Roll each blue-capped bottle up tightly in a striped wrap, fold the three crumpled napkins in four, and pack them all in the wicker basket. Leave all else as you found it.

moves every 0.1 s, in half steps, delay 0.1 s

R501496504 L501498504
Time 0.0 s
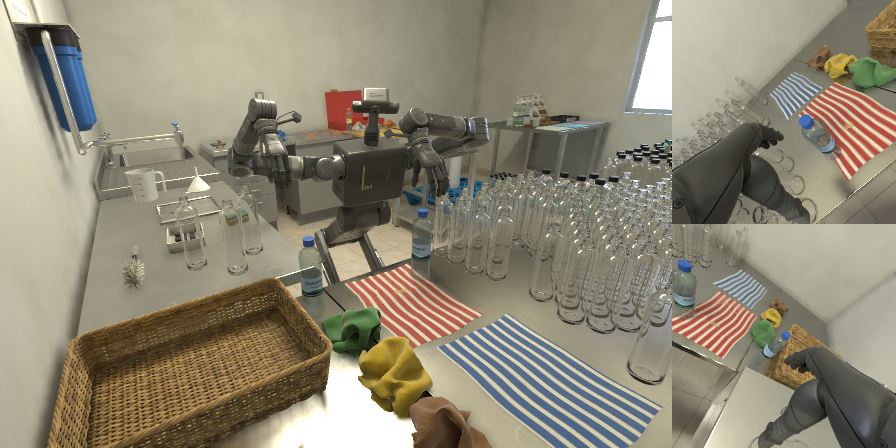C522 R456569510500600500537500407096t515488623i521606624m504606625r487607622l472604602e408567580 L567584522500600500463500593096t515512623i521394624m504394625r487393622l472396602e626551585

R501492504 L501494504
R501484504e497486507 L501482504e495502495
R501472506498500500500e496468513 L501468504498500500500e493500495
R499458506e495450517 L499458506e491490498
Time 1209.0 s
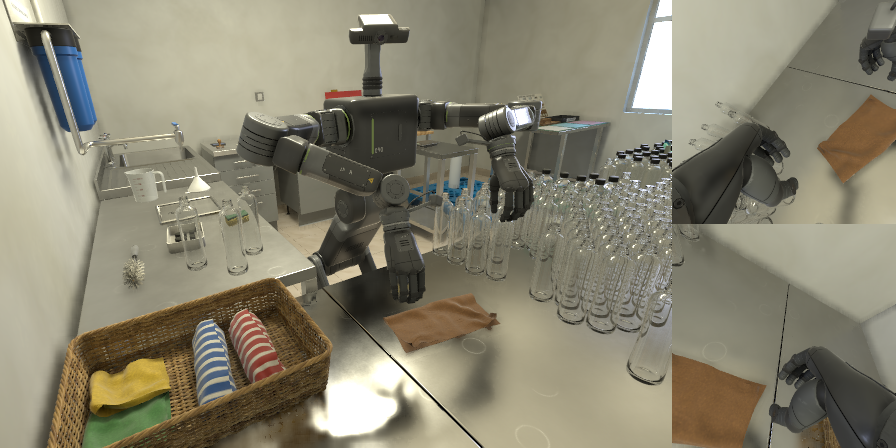C522 R537611421502599515516515402037t515521624i521573625m504573625r487574622l473575609e459528445 L600580460498599512482488598031t515476624i521430625m504430625r488430622l472428609e646532541

R509492516493530504500 L511438536494502499500
R512492518491532506500t501499500e544494487 L512440538494502499500
R515494522491532506500e557494489 L516446540494502499500
R517498521491532508500t500499500i500501500m500501500r500501500l499501500 L518450539e516476538
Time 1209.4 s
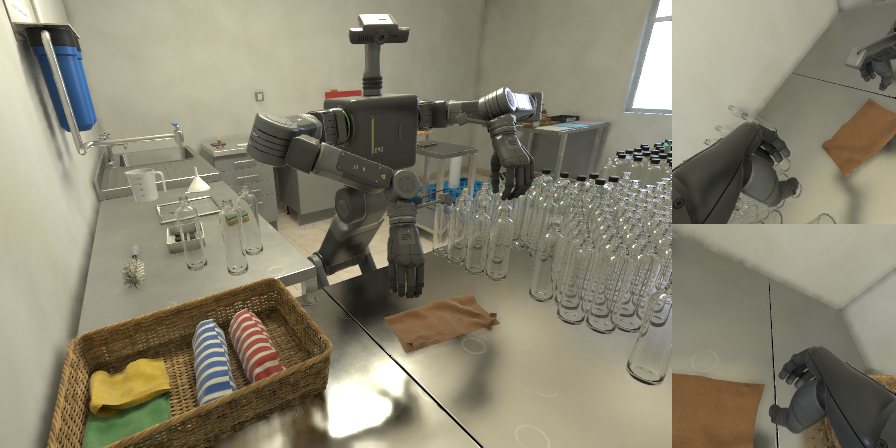C522 R539610424502600510495510401039t515520624i521574625m504574625r487574622l473576609e466528443 L602569466499600508483492598031t515476624i521430625m504430625r488430622l472428609e650527548

R515504524492532510500t500499500 L518460539496500501500
R520498520491532508500t500499500l500501500 L518452537494500499500
R521508522491532508500t500499500l500501500 L520468537496500499500
R523510522491532508500t500499500i500501500r500501500l500501500 L519466535496500499500
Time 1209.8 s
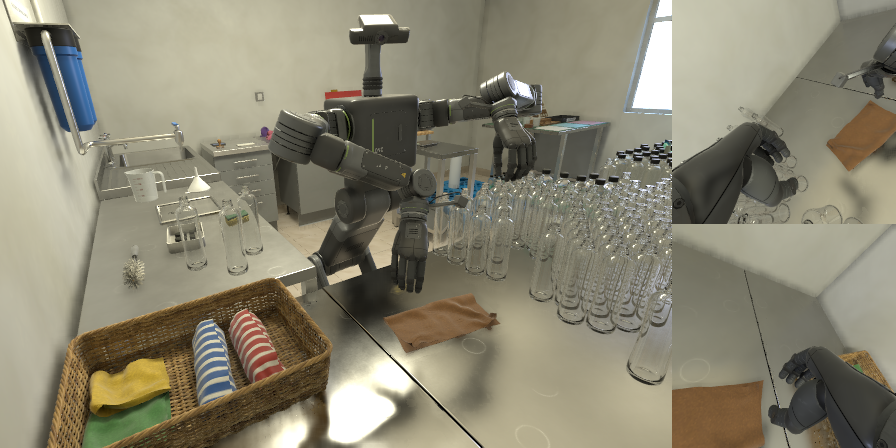C522 R542610427499600503472503404041t515519624i521575625m504575626r487575622l472577609e479527441 L606560474499600504484496599031t515476624i521430625m504430625r488430622l472428609e653523556

R525512523492532510500 L521470534496500499500
R525514523494532509500t500499500m500501500l500501500 L521474534496500501500
R525514523493532507500 L521478533496500501500
R525516523493532507500t500499500i500501500m500501500r500501500l500501500 L520482529
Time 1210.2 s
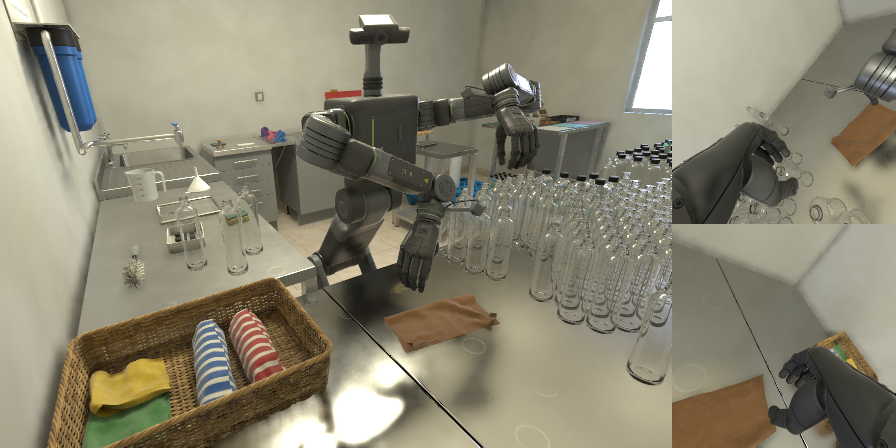C522 R547613431493600499452495413042t515518624i521576625m504575626r487576622l472578609e493531441 L610554480500600501484499599031t515476624i521430625m504430625r488430622l472428609e656522564

R525518523493532507500 L521488524
R527520523493534507500t500499500m500501500l500501500 L521494522
R529524523495534507500 L521498522
R529530523497534507500t500499500i500501500r500501500l500501500e564532522 L520500520
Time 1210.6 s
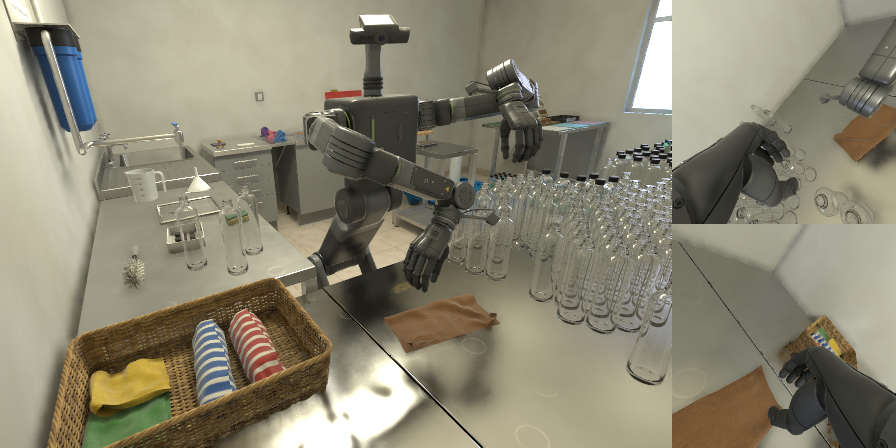C522 R552616436487599496433489426044t515518624i521576625m504576626r487577622l473579609e506538443 L615552485500600500483500599031t515476624i521430625m504430625r488430622l472428609e657522571

R527532521497532507500e566522525 L520498518
R527534521497532507500t500499500m500501500e567522529 L520498516
R526534519499530506500e559528531 L517498515
R524532518501528504500 L515498511
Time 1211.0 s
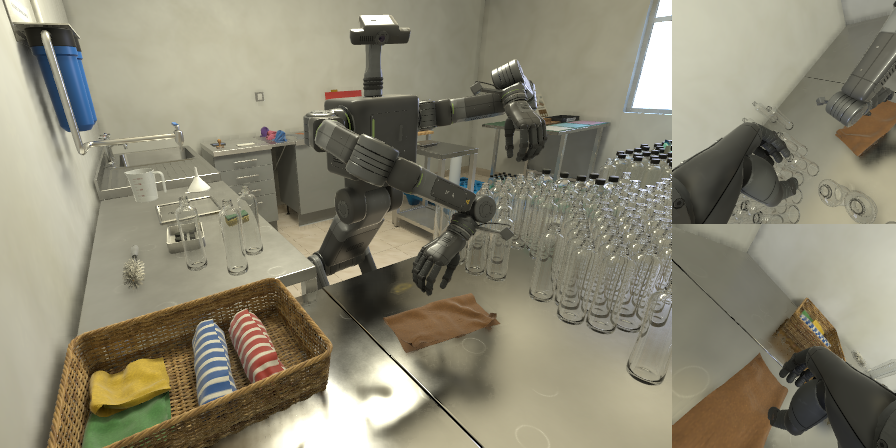C522 R558623440481598498419483444045t515517624i521577625m504577626r487578622l473580609e519543448 L619552489500600500483500599031t515476624i521430625m504430625r488430622l472428609e658523576

R517526513500522502500 L510496508
R512520510500516502500 L507498505
hold
R500502502 L498498502
